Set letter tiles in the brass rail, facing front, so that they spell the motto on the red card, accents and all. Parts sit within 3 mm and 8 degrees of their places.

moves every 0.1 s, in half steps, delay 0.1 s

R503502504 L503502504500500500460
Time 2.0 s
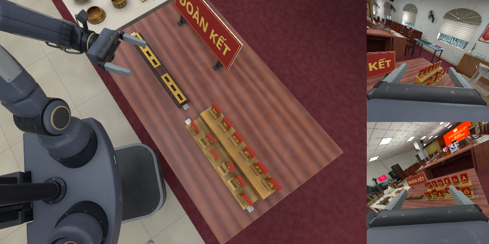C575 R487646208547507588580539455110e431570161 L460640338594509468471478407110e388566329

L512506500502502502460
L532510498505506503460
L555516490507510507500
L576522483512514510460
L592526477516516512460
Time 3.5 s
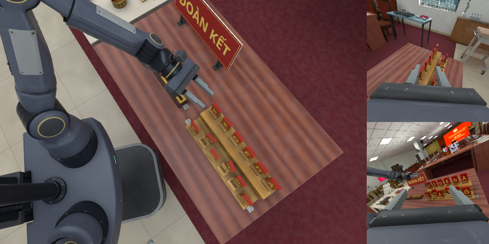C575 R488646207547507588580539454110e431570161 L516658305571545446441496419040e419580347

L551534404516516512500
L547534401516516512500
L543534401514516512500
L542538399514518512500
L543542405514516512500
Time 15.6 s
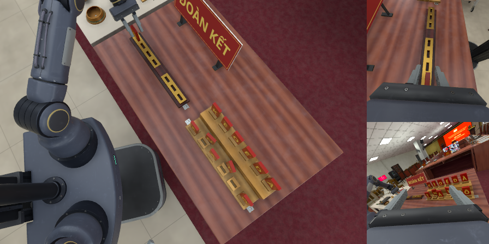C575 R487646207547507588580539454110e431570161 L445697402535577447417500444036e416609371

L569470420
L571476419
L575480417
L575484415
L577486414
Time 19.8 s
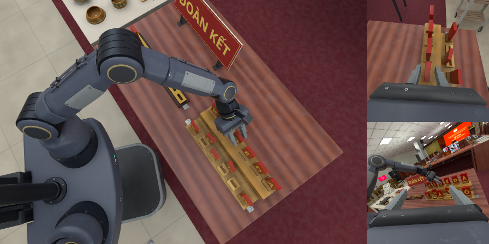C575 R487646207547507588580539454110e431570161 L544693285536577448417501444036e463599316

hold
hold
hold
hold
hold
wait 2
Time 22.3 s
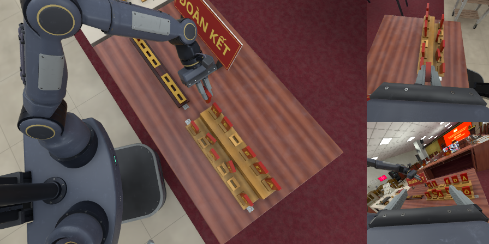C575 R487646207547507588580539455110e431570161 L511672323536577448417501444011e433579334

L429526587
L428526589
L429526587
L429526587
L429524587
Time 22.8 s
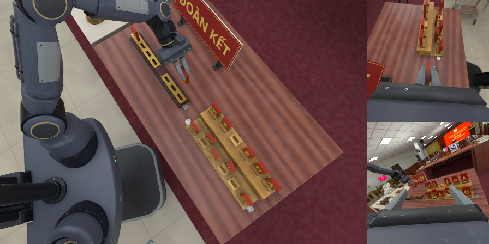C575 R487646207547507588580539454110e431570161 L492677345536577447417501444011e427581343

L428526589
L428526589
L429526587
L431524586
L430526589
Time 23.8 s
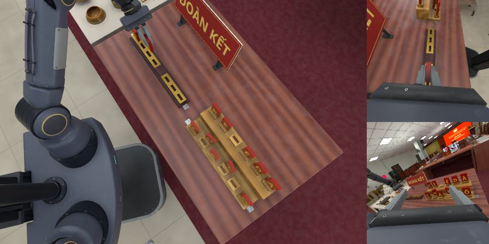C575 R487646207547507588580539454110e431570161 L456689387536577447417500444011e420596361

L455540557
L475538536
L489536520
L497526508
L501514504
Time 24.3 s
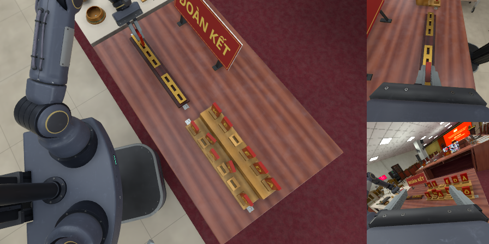C575 R487646207547507588580539454110e431570161 L446699399536577447417500444011e418608370

L502506502
hold
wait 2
L503504504
L503508504
L503510504
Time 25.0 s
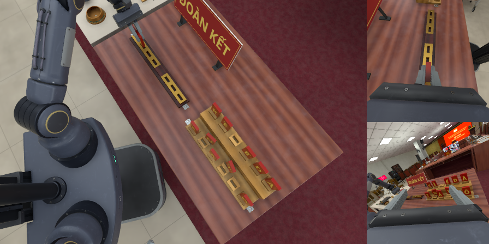C575 R487646207547507588580539454110e431570161 L446700398536577447417500444011e418608370

L501512504
L501514504
L503516504
L503514504
L500514502
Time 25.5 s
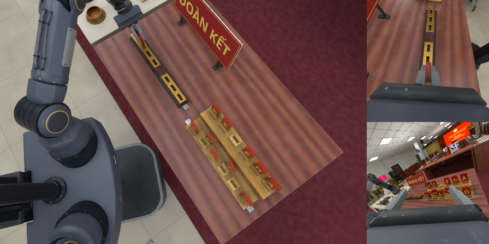C575 R487646208547507588580539454110e431570161 L446703399536577447417500444011e418610371

L500514502
L503514504
L503512504500500502525
hold
hold
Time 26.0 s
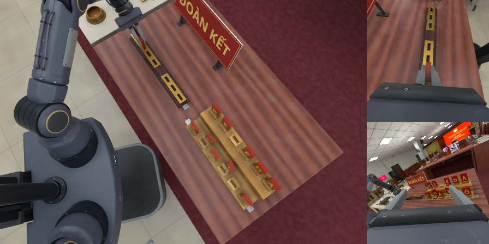C575 R487646207547507588580539454110e431570161 L446705399536577447417500444011e419611371

L501506504
hold
hold
hold
hold
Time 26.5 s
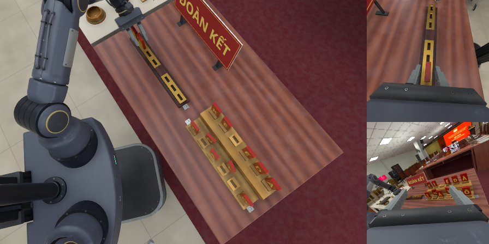C575 R487646208547507588580539454110e431570161 L446705399535577447417500444036e419611371

hold
hold
hold
L509488493
L517470479
L531454461e511434462
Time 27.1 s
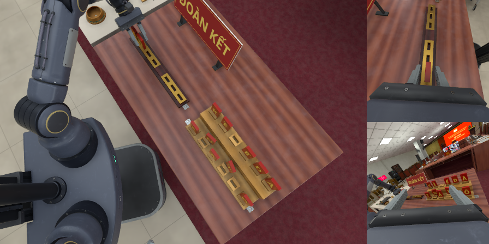C575 R487646208547507588580539454110e431570161 L447703397535577448417500444036e419608369

L543448447
L557450433
L564456422
L569466416
L573474415498500498500
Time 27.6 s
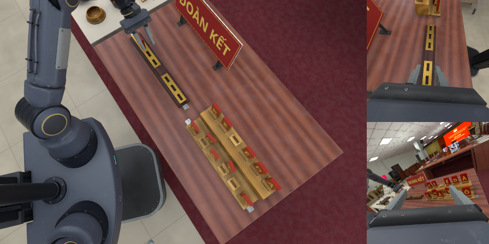C575 R488646207547507588580539454110e431570161 L460691381535578448417500444036e423592357

L575480413
L573486415
L575488415
L579492412
L576492410
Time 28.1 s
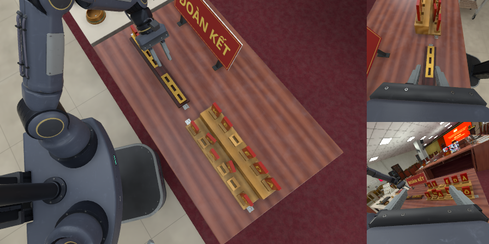C575 R487646208547507588580539454110e431570161 L479686357536577447417500444036e426584347

L577494412
L575492415
L577494412
L576492410
L577494412498500500500
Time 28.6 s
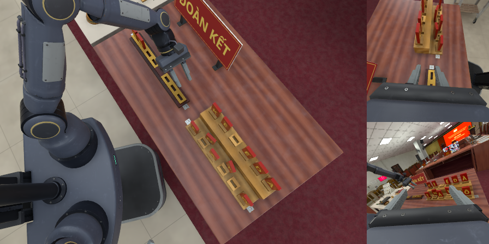C575 R487646207547507588580539454110e431570161 L498683334536577447417500444036e433582339

L576492410
L577492412
L577492412500500498500
L575494415
L575494413
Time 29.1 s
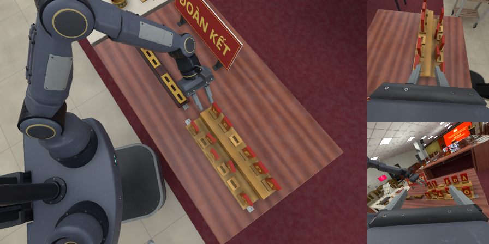C575 R487646207547507588580539454110e431570161 L517681311536577447417500444036e443583329

L577492412
L577492412498500498500
L577492412
L577492412
L576492410
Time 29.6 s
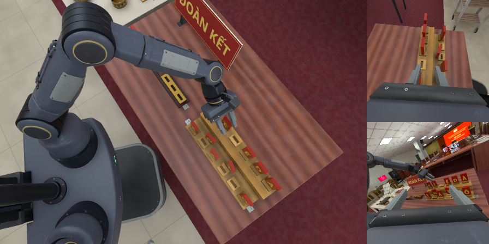C575 R487646208547507588580539454110e431570161 L536679287536576446417500444036e455588316

L576494410
L577494412
L577496412
L575500413
L573504415
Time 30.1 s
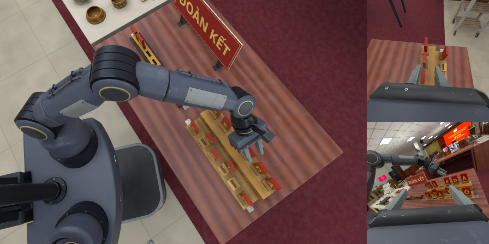C575 R488646207547507588580539454110e431569161 L556677264536576446417500445036e466600299

L571510419
L561518431498500498500
L549524445
L532526467
L518528483
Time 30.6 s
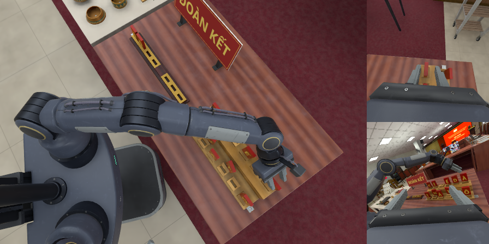C575 R488646207547507588580539454110e431569161 L571680245536576446417500445036e475621287

L510518497
L506508501
hold
hold
hold
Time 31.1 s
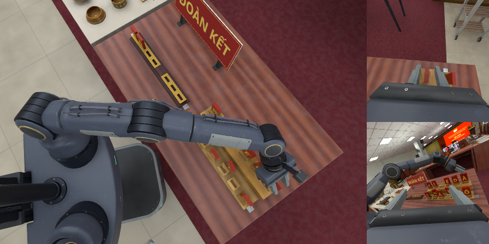C575 R487646207547507588580539454110e431569161 L572683244537576446417500444036e475624287

L503516504
L503532504
L503544504
L502542502498498500500
L502534502
L503526504
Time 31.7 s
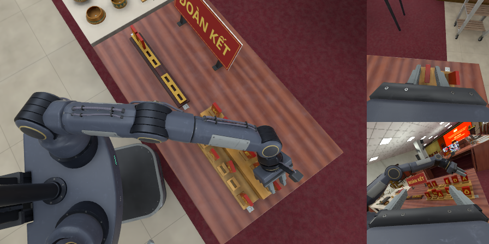C575 R487646207547507588580539454110e431569161 L572691244537575446417500444036e476628287

hold
hold
hold
L500502502500500500464
hold
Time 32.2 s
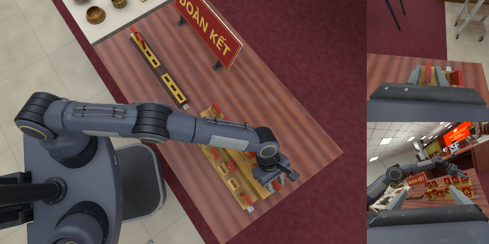C575 R487646207547507588580539454110e431569161 L572693244537575446417500444036e476629287

L502502502
hold
hold
hold
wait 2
L502486502
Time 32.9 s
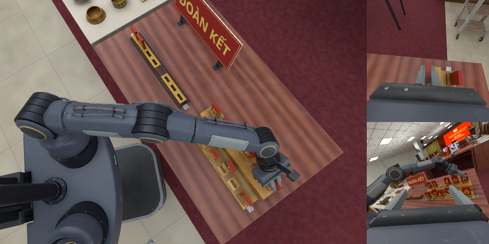C575 R487646207547507588580539454110e431569161 L572693244537575446417500444011e476629287

L500466502
L500436502
L497418506
L490402518
L476404534
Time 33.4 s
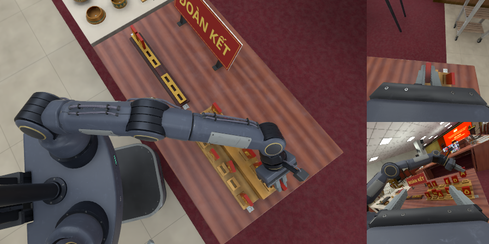C575 R488646207547507588580539454110e431569161 L571676245537575446417500444011e474618288

L459424556e460398518
L442452573
L431482586
L430504589
L428516593
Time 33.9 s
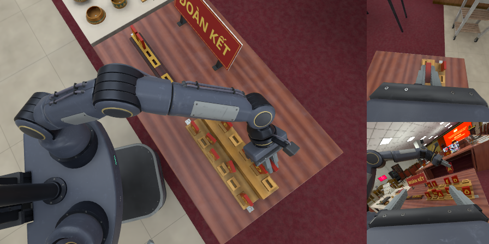C575 R487646208547507588580539455110e431570161 L557665263538575446417500444011e462594299

L428520591500502502500
L426520593
L426520593
L430516589
L430518591
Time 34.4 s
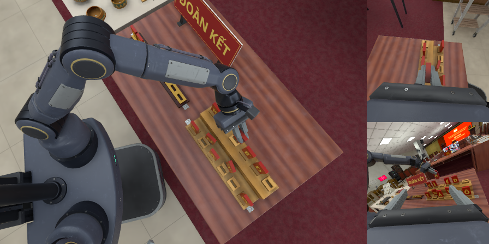C575 R487646208547507588580539455110e431570161 L539669283537575445417500444011e453585312

L428518593
L428518593
L428518591
L430518591
L428518593
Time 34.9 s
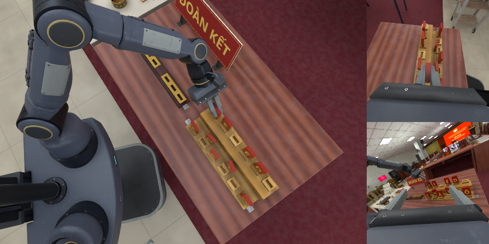C575 R487646207547507588580539455110e431570161 L521672306537575445417500444011e442580326

L428518593
L432518588
L430518591
L430518591
L428520593
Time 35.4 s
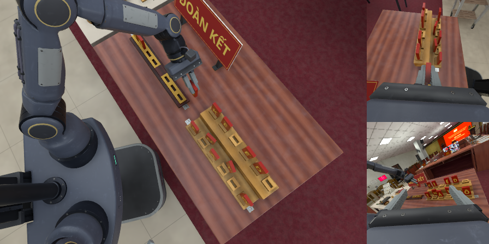C575 R487646207547507588580539455110e431570161 L502676329537575445417500444011e432579336

L428518591
L428518593
L430518591
L430520591e483506523
L428520591
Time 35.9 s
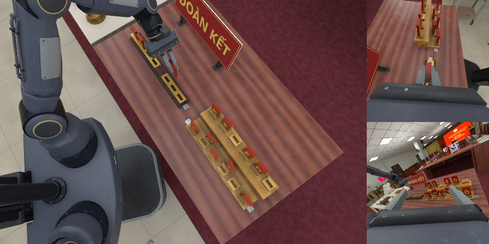C575 R487646208547507588580539455110e431570161 L481681354537575445417500444011e425582346

L428520591
L428524593
L430530591
L432538588
L439542581
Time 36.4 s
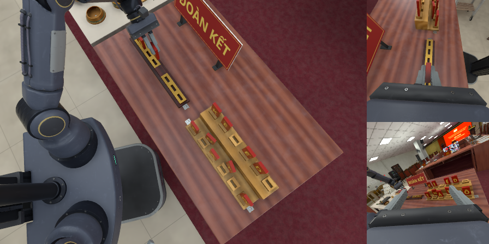C575 R487646208547507588580539454110e431570161 L462687377537575445417500444011e423591356

L449550568
L465554549502500500500
L480552529
L492540513
L499526506
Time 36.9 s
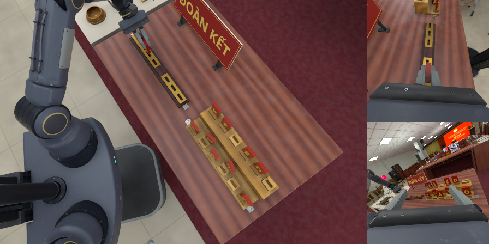C575 R487646208547507588580539454110e431570161 L454698387537575445417500444011e422602365

L503514504
L503508504
hold
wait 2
L502506502
L502510502
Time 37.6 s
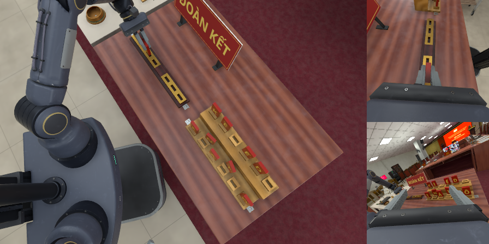C575 R487646207547507588580539454110e431570161 L454700387537576446417500444011e423603365

L502512502
L503514504
L503514504
L501514504
L500514502
